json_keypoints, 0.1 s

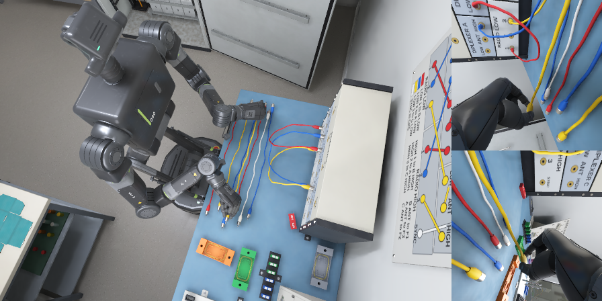R 381 -264 75, -1 -76 -65, 100 -5 5, 2, tips 14 34 124, 16 57 126, 6 45 63, -10 43 56, -22 42 51. L 382 215 75, 6 76 -64, -100 3 -6, 2, tips 14 -35 124, 16 -59 126, 7 -45 63, -10 -43 56, -22 -42 52. Base. Camera 529 -346 1150, -21 29 -93, 95 29 -12
{"right": {"points": [381.9, -172.3, 152.2, 370.1, -263.4, 74.1, 392.5, -264.6, 75.3], "thumb": [14.0, 33.9, 124.3], "index": [15.8, 57.3, 125.8], "middle": [6.5, 45.3, 62.7], "ring": [-10.0, 43.1, 56.1], "little": [-22.1, 42.1, 51.2]}, "left": {"points": [374.6, 123.2, 152.1, 371.1, 215.1, 74.2, 392.9, 214.4, 75.4], "thumb": [14.0, -35.1, 124.5], "index": [15.6, -58.7, 126.1], "middle": [6.9, -45.2, 63.0], "ring": [-10.2, -43.2, 56.0], "little": [-22.1, -41.5, 51.5]}, "base": [0.0, 0.0, 0.000]}

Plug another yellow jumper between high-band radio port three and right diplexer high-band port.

{"right": {"points": [359.3, -172.3, 157.8, 347.9, -263.6, 80.1, 367.8, -264.7, 81.1], "thumb": [16.0, 50.2, 118.8], "index": [18.9, 41.8, 120.2], "middle": [6.4, 44.9, 62.5], "ring": [-10.0, 43.2, 55.4], "little": [-21.8, 42.1, 51.2]}, "left": {"points": [350.6, 123.1, 157.9, 347.0, 215.2, 80.5, 367.0, 214.7, 81.5], "thumb": [16.0, -52.6, 119.0], "index": [18.6, -42.2, 119.6], "middle": [6.8, -45.2, 63.0], "ring": [-10.4, -42.9, 55.6], "little": [-22.1, -41.5, 50.5]}, "base": [0.2, 0.0, 0.000]}
